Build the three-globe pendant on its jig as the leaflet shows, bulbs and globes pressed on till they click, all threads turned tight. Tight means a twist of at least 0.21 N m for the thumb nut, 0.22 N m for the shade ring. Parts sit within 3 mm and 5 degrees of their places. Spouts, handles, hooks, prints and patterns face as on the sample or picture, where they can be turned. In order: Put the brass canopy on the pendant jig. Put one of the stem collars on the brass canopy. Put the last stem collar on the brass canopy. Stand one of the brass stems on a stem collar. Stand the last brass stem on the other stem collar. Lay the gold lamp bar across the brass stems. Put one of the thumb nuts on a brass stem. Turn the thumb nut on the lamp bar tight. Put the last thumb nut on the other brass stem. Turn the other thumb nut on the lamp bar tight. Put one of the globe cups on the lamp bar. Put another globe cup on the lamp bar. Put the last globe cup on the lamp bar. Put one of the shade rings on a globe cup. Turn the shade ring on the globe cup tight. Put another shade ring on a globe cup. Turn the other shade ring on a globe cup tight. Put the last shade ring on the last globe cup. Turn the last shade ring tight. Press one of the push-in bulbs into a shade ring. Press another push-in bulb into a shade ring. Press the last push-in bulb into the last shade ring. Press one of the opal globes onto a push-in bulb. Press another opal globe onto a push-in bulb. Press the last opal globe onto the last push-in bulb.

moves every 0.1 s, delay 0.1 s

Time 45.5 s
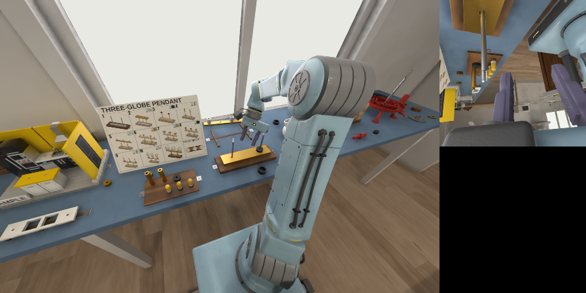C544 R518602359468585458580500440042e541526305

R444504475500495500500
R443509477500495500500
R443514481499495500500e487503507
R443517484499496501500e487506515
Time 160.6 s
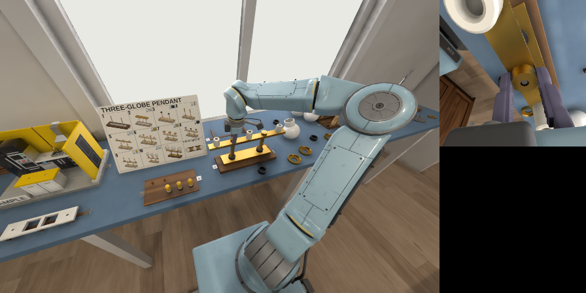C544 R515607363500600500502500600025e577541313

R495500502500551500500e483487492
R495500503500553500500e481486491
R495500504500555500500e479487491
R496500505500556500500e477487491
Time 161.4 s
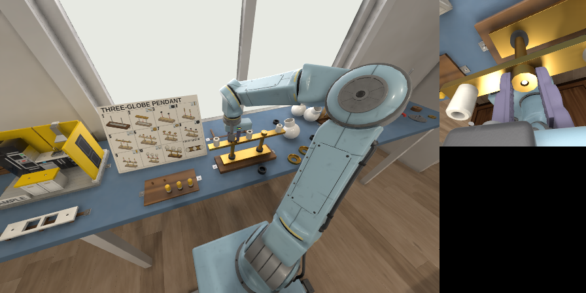C544 R511607367500600500600500493025e559530306

R502500506500557500500e481492494
R504500506500557501500e482493494
R505500505500557501500e484494494
R506500504500557501500e486495494
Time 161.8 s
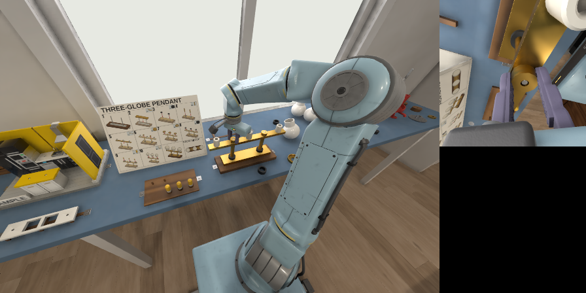C544 R513607369500600500560500420025e551527303

R506500502500557501500e487496493
R506500501500557501500e488496493
R506500500500556500500e488496492
R506500498500555500500e489496492
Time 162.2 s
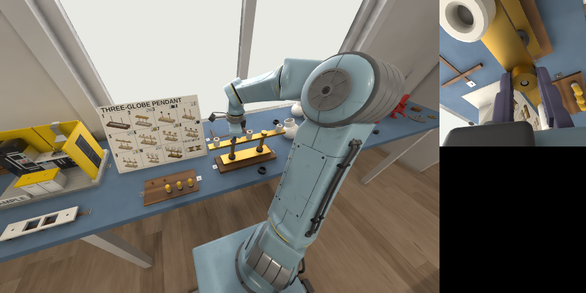C544 R515607369500600500479500402025e546525300

R505500497500554500500e490496492
R505501496500554500500e491497492
R504501496500550500500e492497492
R502500496500540500500e494498494
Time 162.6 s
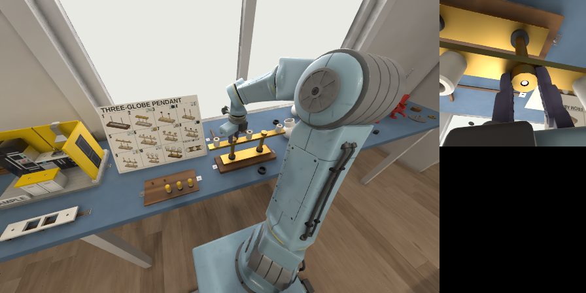C544 R517607368500600500415500448025e542524297

R501500497500528500500
R501500499500513500500
hold
hold
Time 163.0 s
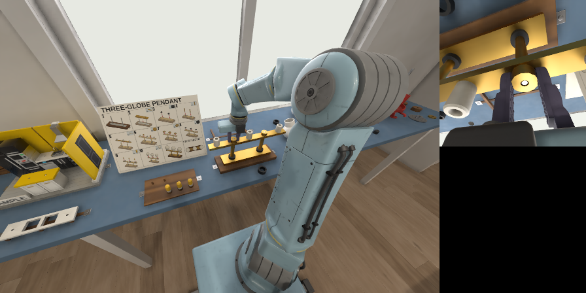C544 R518607367500600500402500479025e541523296

R500500500500500500511
hold
R501500500
hold
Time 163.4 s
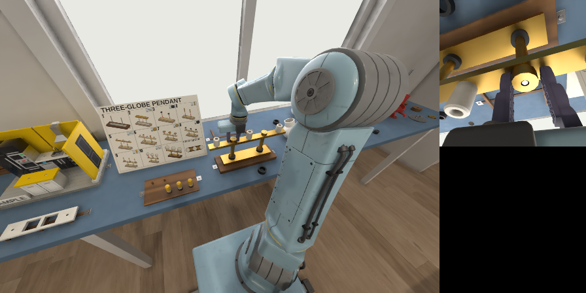C544 R518607367500600500402500480036e541523296

R500500500500499500500
R501500502500490500500
R502500504500478500500
R500500505500464500500
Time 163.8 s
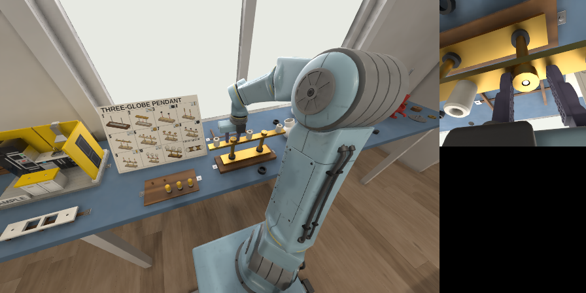C544 R518607368500600500405500469036e541523297

R497500506500453500500
R495500506500447500500e511504510
R494500505500444500500e514505511
R493500503500444500500e512505509
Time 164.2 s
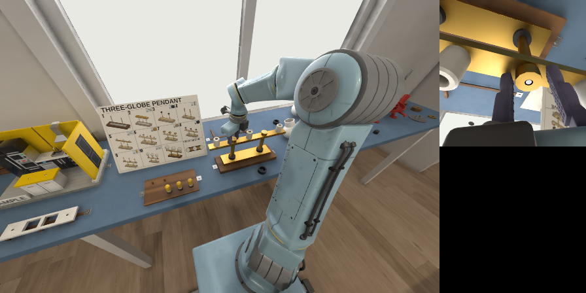C544 R517607370500600500448500415036e546525300

R491500502500443500500e511505509
R491500500500443500500e512504508
R492500498500443500500e513504508
R493500496500443500500e514505506
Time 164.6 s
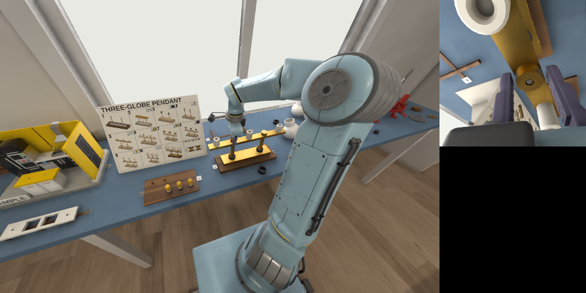C544 R513607370500600500531500405036e551527304

R493500495500443500500e514506506
R494500493500443500500e516506505
R496500492500443500500e517506505
R499500492501443500500e519507505
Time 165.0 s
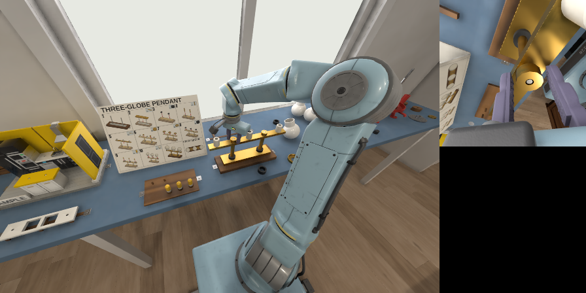C544 R511607368500600500592500461036e558530306

R500500492501444500500e521509506
R502500492500444499500e522510507
R503501492500444499500e522511508
R504500493500444500500e523512507
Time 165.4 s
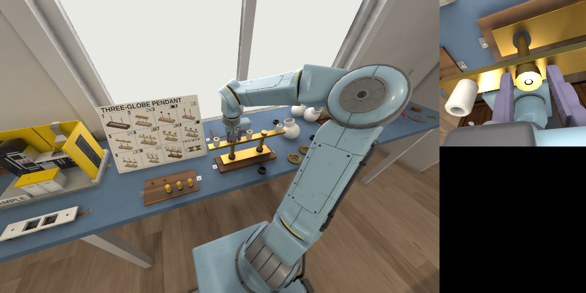C544 R511607364500600500590500544036e567534309

R506500494500445500500e523514507
R507500496500446500500e521514508
R507500498500447500500e520514508
R507500499500452500500e517513508
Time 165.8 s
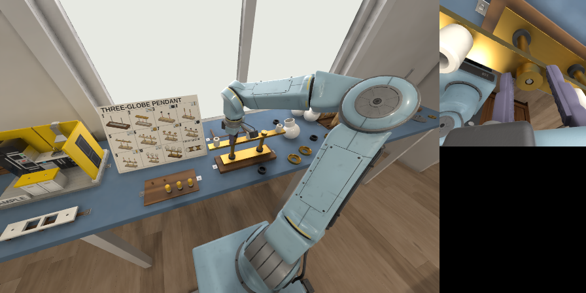C544 R513607362500600500529500596036e576540313

R506501501500462500500e512511507
R503500503500475500500e507507506
R501500503500488500500
R500500502500497500472
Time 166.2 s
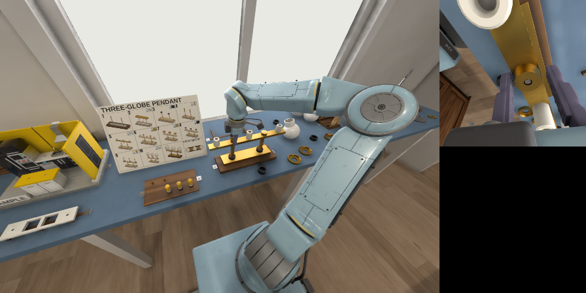C544 R515607363500600499480501598036e580543315

hold
hold
hold
hold
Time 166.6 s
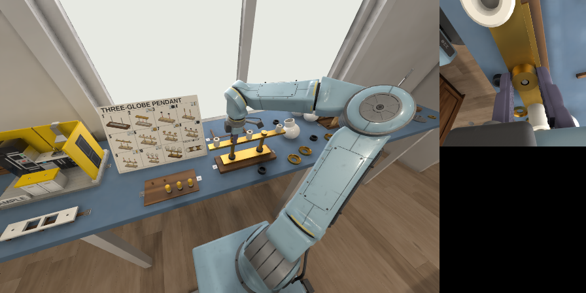C544 R515607363500600499479501598026e580543315

hold
R499500499500508500500
R497500499500524500500
R495500500500538500500
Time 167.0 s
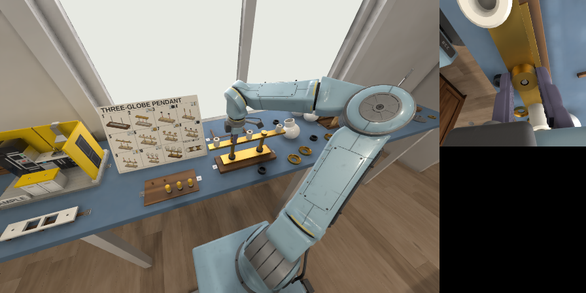C544 R515607363500600499488500599025e578542314

R495500501500547500500e486489493
R494500502500550500500e485489493
R495500503500552500500e482487492
R495500504500554500500e480486491
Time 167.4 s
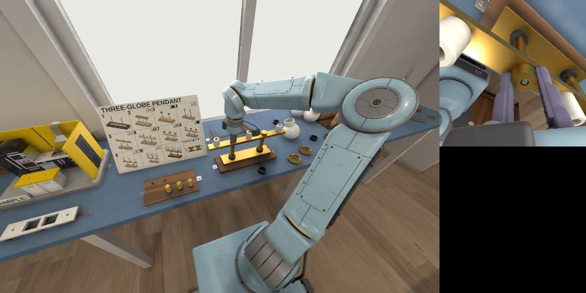C544 R513607364500600500555500583025e571537311

R496500505500555500500e478487491
R497500506500555500500e478488491
R498500506500556500500e478489492
R500500507500558500500e478490492
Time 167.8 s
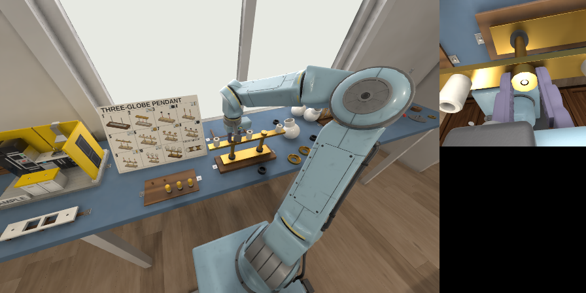C544 R512607366500600500599500515025e562531307

R501500507500559500500e478491492
R503500506500559500500e480492493
R504500505500559501500e482493493
R505500504500557501500e484494494
